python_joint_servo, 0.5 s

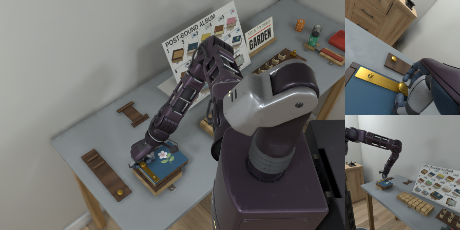R joints -6 81 -50 108 -2 -11 67, 308 -332 859, 0 0 -100, 92 39 0, 14, tips 12 20 91, 14 58 91, 5 36 58, -8 34 50, -18 34 45. Torso joints 802. Base. Camera 214 313 1895, -1 -64 -77, -100 2 0
arm.servo_j([-0.111, 1.411, -0.876, 1.884, -0.036, -0.197, 1.170])
arm.gripper.move(0.014)
arm.move_thumb(0.012, 0.020, 0.091)
arm.move_index(0.014, 0.058, 0.091)
arm.move_middle(0.005, 0.036, 0.058)
arm.move_ring(-0.008, 0.034, 0.050)
arm.move_little(-0.018, 0.034, 0.045)
torso.move(0.802)
base.move(0.000, 0.000, 0.000)

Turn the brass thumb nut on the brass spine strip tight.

arm.servo_j([0.542, 1.442, -1.565, 1.811, 0.230, -0.004, 0.800])
arm.move_thumb(0.014, 0.021, 0.091)
arm.move_middle(0.005, 0.036, 0.061)
arm.move_ring(-0.008, 0.034, 0.055)
arm.move_little(-0.017, 0.033, 0.049)
